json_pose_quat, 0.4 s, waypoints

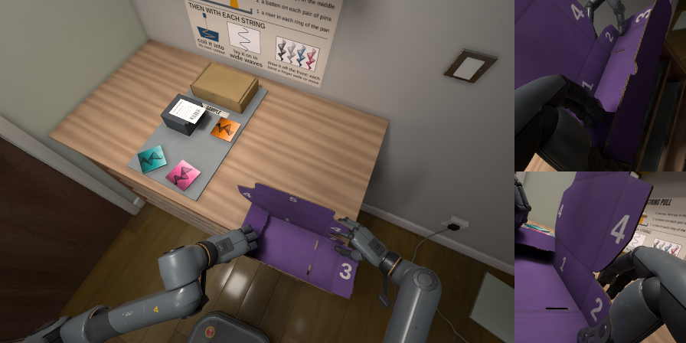R 612 -216 894, 7 60 -80, 55 64 53, 50, tips 19 16 124, 27 84 125, 6 82 125, -15 77 122. L 484 40 919, 19 3 -98, -71 69 -12, 53, tips 17 -12 124, 27 -81 125, 6 -83 125, -16 -82 121. Base. Camera 403 -69 1636, 41 19 -89, 36 -93 -3
{"right": {"position": [0.612, -0.216, 0.894], "rotation": [0.061, -0.286, -0.903, -0.313], "gripper": 0.050, "thumb": [0.019, 0.016, 0.124], "index": [0.027, 0.084, 0.125], "middle": [0.006, 0.082, 0.125], "ring": [-0.015, 0.077, 0.122]}, "left": {"position": [0.484, 0.040, 0.919], "rotation": [0.096, -0.393, 0.914, -0.022], "gripper": 0.053, "thumb": [0.017, -0.012, 0.124], "index": [0.027, -0.081, 0.125], "middle": [0.006, -0.083, 0.125], "ring": [-0.016, -0.082, 0.121]}, "base": [0.000, 0.000, 0.000]}

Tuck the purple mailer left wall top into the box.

{"right": {"position": [0.612, -0.216, 0.889], "rotation": [0.063, -0.285, -0.904, -0.311], "gripper": 0.063, "thumb": [0.017, 0.007, 0.123], "index": [0.027, 0.088, 0.125], "middle": [0.006, 0.087, 0.125], "ring": [-0.016, 0.088, 0.121]}, "left": {"position": [0.494, 0.048, 0.913], "rotation": [0.043, -0.261, 0.964, -0.005], "thumb": [0.017, -0.013, 0.124], "index": [0.027, -0.082, 0.125], "middle": [0.006, -0.084, 0.125], "ring": [-0.016, -0.086, 0.121]}}
